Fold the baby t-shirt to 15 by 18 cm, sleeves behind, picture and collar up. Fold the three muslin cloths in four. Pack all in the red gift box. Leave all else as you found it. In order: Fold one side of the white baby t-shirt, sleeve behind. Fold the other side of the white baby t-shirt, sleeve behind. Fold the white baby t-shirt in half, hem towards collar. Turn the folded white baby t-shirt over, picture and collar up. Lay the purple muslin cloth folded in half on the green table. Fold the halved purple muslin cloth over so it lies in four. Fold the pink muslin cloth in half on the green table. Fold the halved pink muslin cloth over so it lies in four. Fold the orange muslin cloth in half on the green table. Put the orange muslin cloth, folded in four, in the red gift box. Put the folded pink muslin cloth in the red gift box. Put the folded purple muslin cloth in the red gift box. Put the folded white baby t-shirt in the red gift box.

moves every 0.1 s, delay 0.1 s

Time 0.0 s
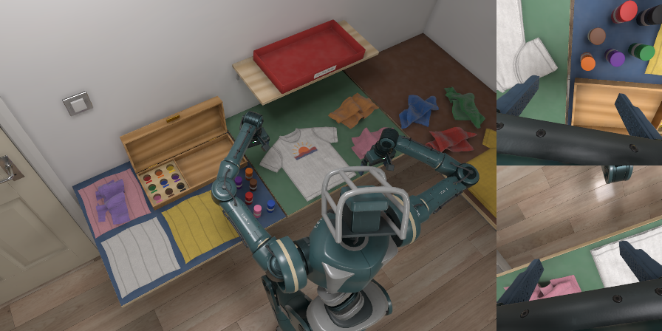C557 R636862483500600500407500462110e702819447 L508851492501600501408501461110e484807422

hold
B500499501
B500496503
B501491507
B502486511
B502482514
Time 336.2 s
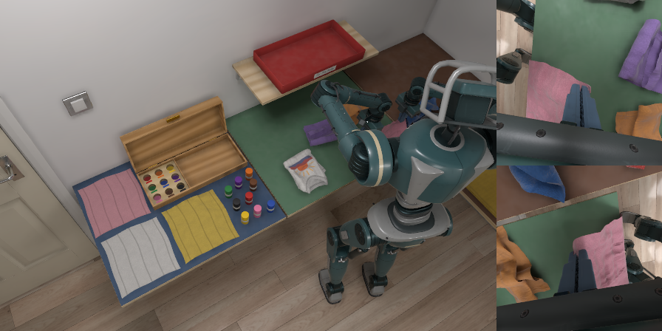C557 R678861548500600499547499412002e746798516 L628861522482598490453500589002e573776507

R489500521500502500500 L487500524
R489500521500502500500 L487500524501502500500
R489500521 L487500524501502500500
R490500520501502500500 L488500523500502500500
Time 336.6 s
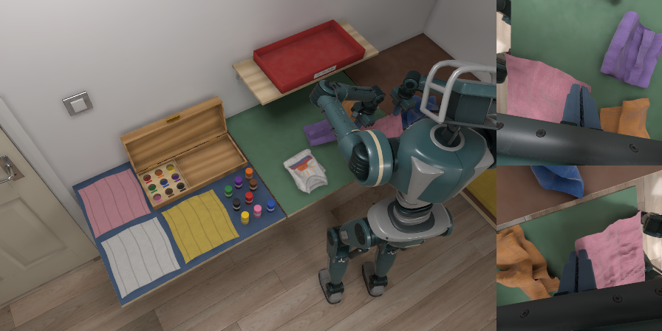C557 R673861558501600499544499410002e738797520 L622861534481598491456500590002e572776506

R492500516 L491500518500502500500
R494500511500501501500 L494500512
L497500507
R499499501
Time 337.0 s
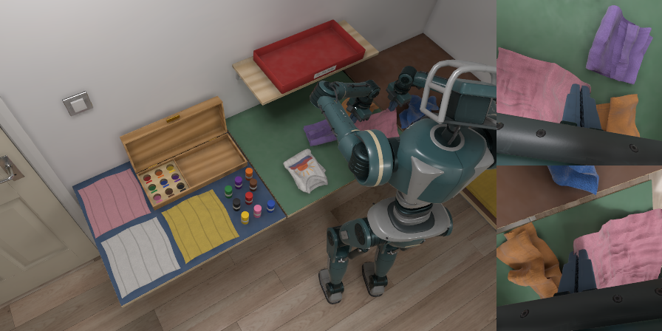C557 R670861564500600500543500410002e732797522 L618861541481598491458500591002e572777506

L500500500
hold
hold
hold
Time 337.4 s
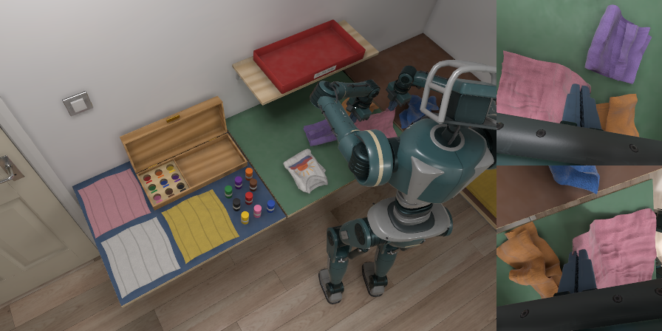C557 R669861564500600500543500410002e732797522 L618861541481598492458500591002e572777506

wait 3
R496500508 L496499508
R493499515 L492499515500501500500
R492499515 L493499514
R496500508501501500500 L496500508
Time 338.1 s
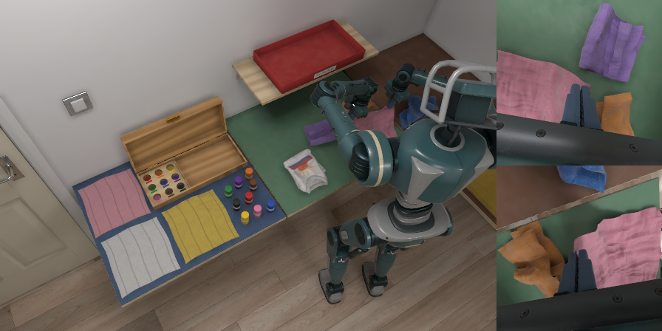C557 R668861568500600499543499410002e729797523 L616861545481598491458500591002e573777507

R502501493504501501500 L502501494503500502500e501494501
R508503480505500502500 L508503481505500503500
R511506474505499503500 L511505475506501502500
R511507475504500503500 L511507475505500501500
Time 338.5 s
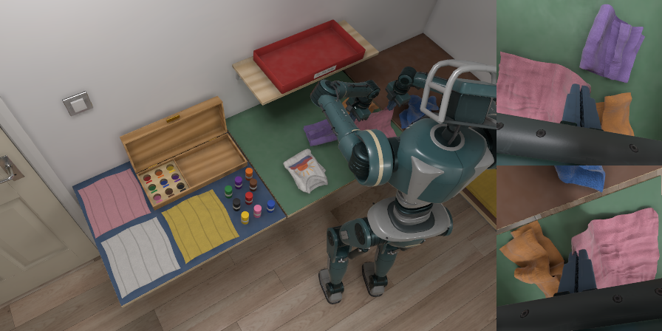C557 R669862564498600505542505409002e732798522 L618862541479598496459494591002e573776507

R510509477504500502500 L510509477504500501500
R510510478503500502500 L510511478504500500500
R509512479503500502500 L510512480504501500500
R509513480503500501500 L509513481504501500500
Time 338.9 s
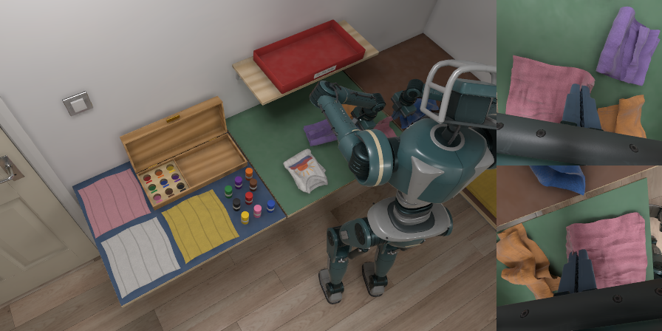C557 R674866555495599511542512410002e743800516 L622866531478598503459488590002e572777506

R508514481503500501500 L509514482504500499500
R508515482503500502500 L508516482504500499500e505507501
R508517483503500502500e513503490 L508517483504501499500
R508517485503500502500 L508517485504501499500
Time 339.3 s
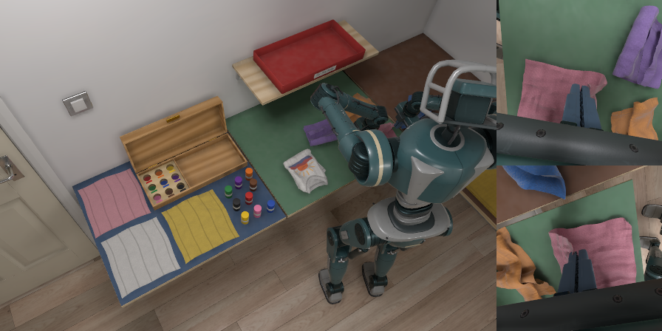C557 R677872547493599516541517410002e749803511 L626872523479597509459483590002e574780506

R506514488 L506514488504500499500
R503510491501499501500 L504511491
R502506496 L502505496
R501502499501500500500
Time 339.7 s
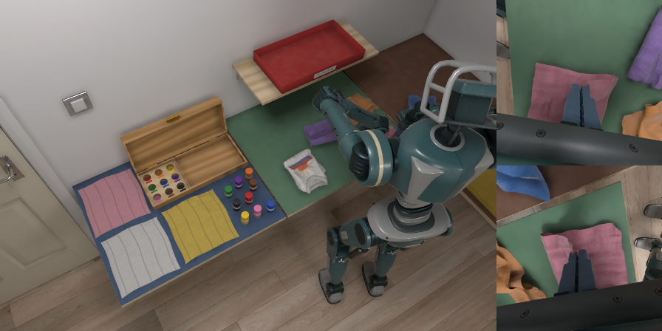C557 R679878542491598518541520411002e753804508 L628878518480597513459480589002e576784506

hold
hold
L500500500
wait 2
R500501498 L501501498501501500500
R501504496501500501500 L502504495502501500500
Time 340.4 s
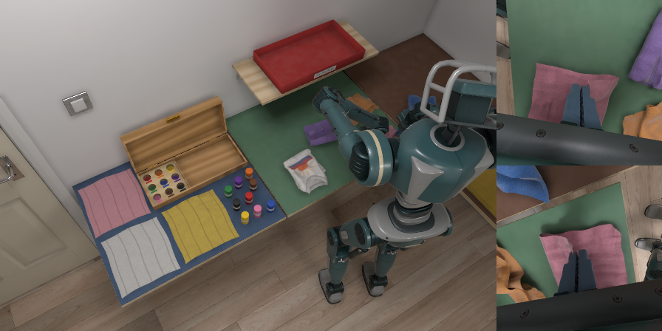C557 R679878542491598519541521411002e753804507 L628878519480597513459480589002e576784506

R502507492502500501500 L503507492503500500500
R503508489503499501500 L504508490504500500500
R504509488504499502500 L505509488505500499500
R504511488504500502500 L506511488505500499500
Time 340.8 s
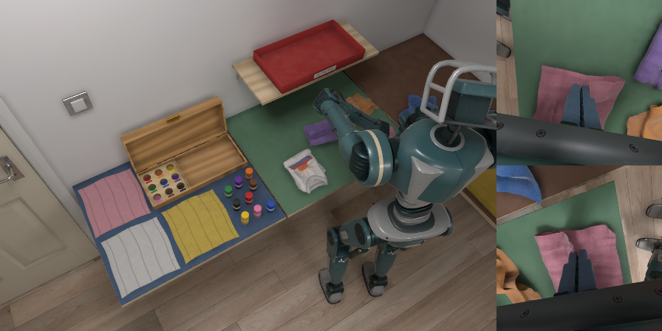C557 R680880539490597521541523412002e755805505 L629880516481597517460476588002e577786506

R505511488504500502500 L506511488505501498500
R504511488503500502500 L505511489506502497500
R504509491503500502500 L504509490506502497500
R503507494503500501500 L503507493505501498500
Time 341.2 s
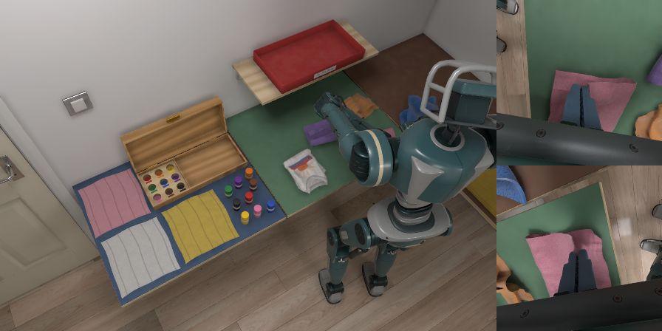C557 R682885534488596526541529414002e758807501 L631885510484596525460471587002e578791505

R502504496 L503504496e499509497
R501502498
hold
hold
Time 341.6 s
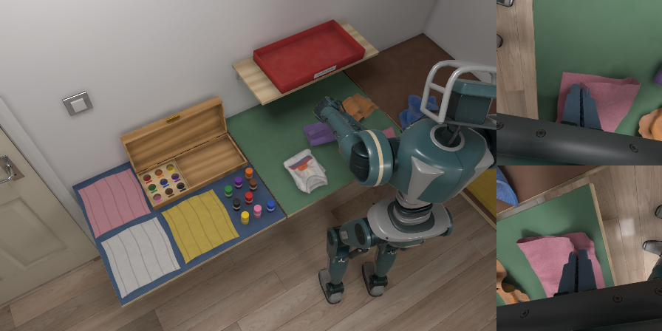C557 R683887532487595529541532414002e759808499 L632887508486595529460468586002e578795504

R500500500500500501518 L500500500501500500518
hold
hold
hold
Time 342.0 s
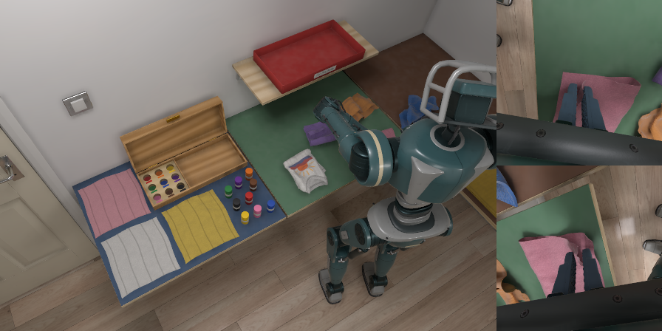C557 R683887532486595529540532414016e759808499 L632887508486594530460467585013e578795504

hold
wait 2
R502500497 L501500497
R504500493 L503500494
R505498490499500500500 L505498490499501499500
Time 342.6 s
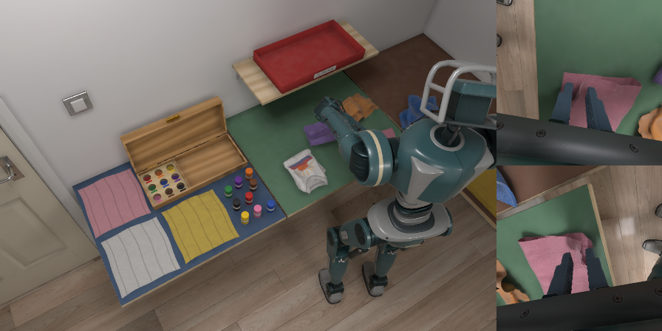C557 R683887531486595529540532414020e760808499 L633887507486594530460467585020e578795504

R505496489498499500500 L506496488499501498500
R504492491496499501500 L504493490498501496500
R503489493495499501500 L503489494497501495500
R500487497494499501500 L502487498497501495500
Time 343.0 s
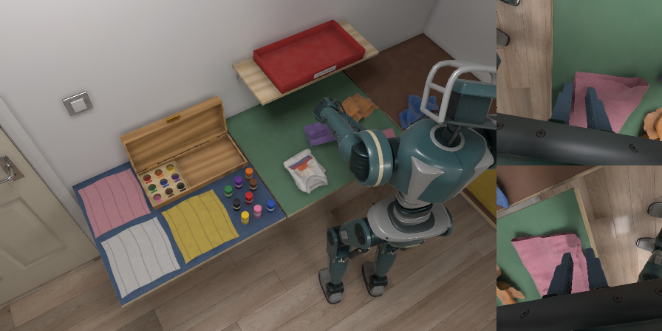C557 R685885527485596525541529413020e763806497 L635885503490596528460471587020e578795504

R499487499494499501500 L501487500497500495500
R498485500494499501500 L501486501496500495500
R498485500493499500500 L501485502495500496500
R498487501494499500500 L501487502496501496500
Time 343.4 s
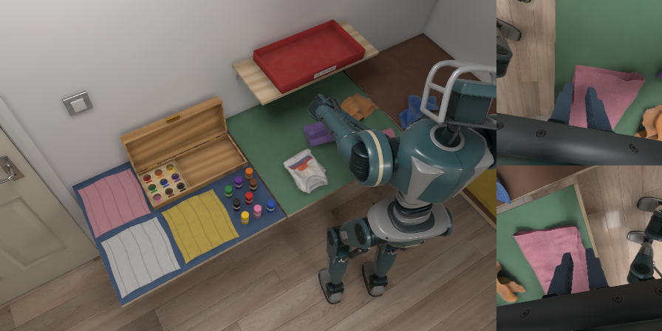C557 R685879526483597516542522412020e764803498 L635879503497597523459478588020e572791504

R498491501496500500500 L501491502e495489501
L501496501499500499500
hold
hold
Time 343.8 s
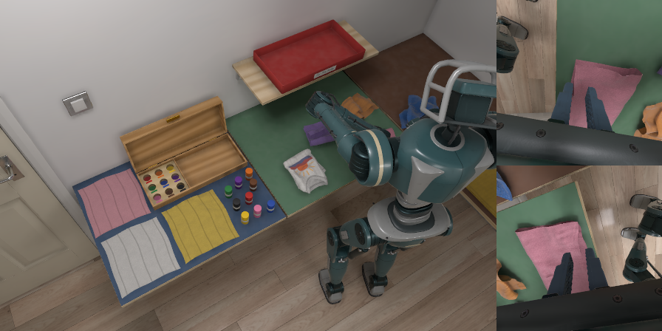C557 R684875526483598511542517411020e763800500 L636875504500598520459482589020e570787504

hold
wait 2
R500498498498503501526 L499498505499503499526
R499495496497507501500 L497496511498507498500
R499493494496510502500 L497494518497511498500
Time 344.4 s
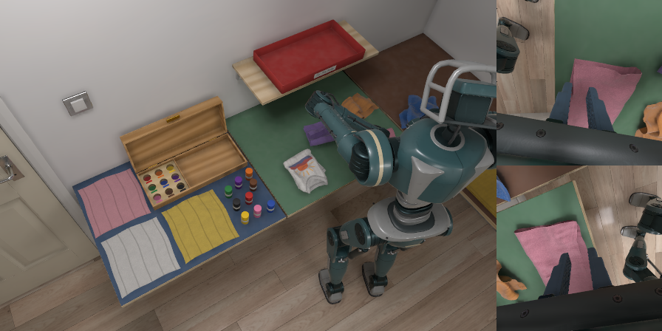C557 R684875526483598510539516409030e764800500 L635875505502598519461483591027e569786504

R498493493495513503500 L497493521497514498500
R498493493495515504500 L497492522497516497500
R497494494495514504500 L498493521497516497500
R496495494496514503500 L499495520497515497500
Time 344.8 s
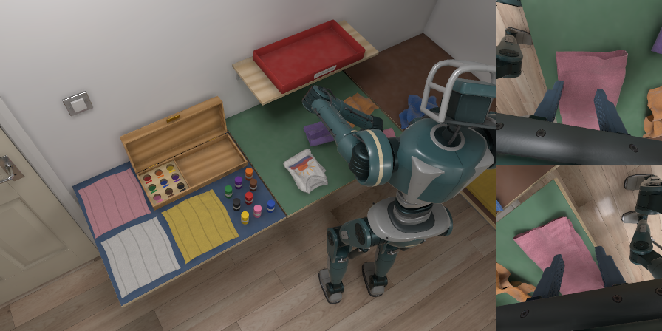C557 R683872523480598507520511403046e765800498 L634872514509599513481489597046e566780503

R494496494496515503500 L501496520497515498500
R494498495497515504500 L502497519498515498500
R493499496497515504500 L503499517498516498500
R492500497498514504500 L503501517497516498500
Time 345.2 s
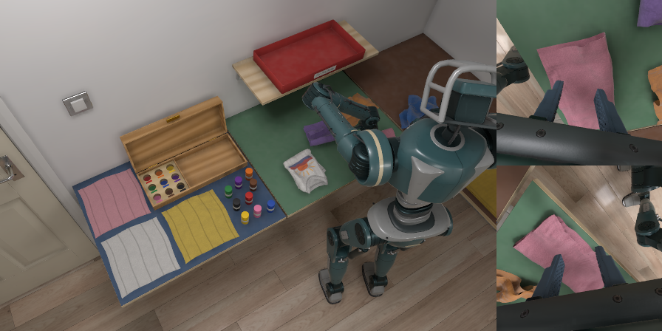C557 R681871521476597507497507400046e765801497 L635870522514599507502493600046e565776504

R490500497498514504500 L504501517497516499500
R489501497498515504500e497505501 L505502517498515499500e511502504
R488502498499516504500 L506502517498516499500
R487502499500515504500 L506502516498516499500
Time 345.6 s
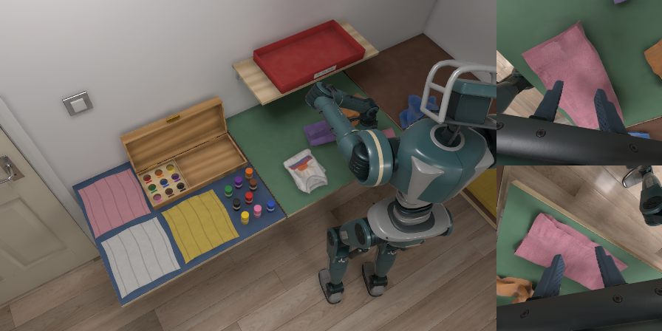C557 R676871520472596511475504403046e764804496 L637871530517599499525496597046e568777505

R487502499499515504500 L507502515498516500500
R487502500499515504500 L507503514499515500500
R487503501500515504500 L508503513499515499500
R488503500501515504500 L508503511498516499500
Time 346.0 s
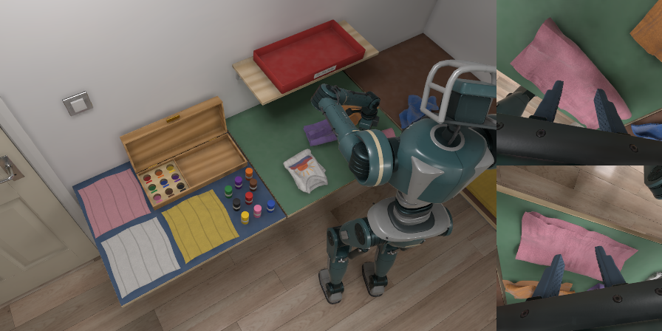C557 R671872520470594517454501411046e761809496 L640872536516598493546499589046e574781506

R489503501501516503500 L508503509498516500500
R489503502501516503500 L509503507499516499500
R488504502501516503500 L509504506499516499500
R488505503502516503500 L508505506499516499500
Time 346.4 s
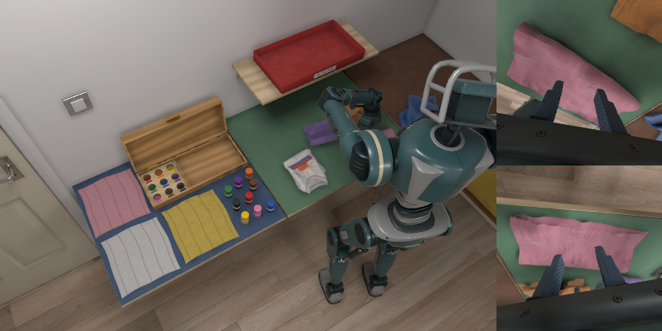C557 R666873520471592525434500425046e757815495 L643873539515598486566500575046e580785507

R488506504503516502500 L508506505499517499500e517506501
R489507504503516502500 L507507504500516499500e518506502
R490509504502515502500 L507509504500515499500
R492513503502514502500 L506512503500514499500
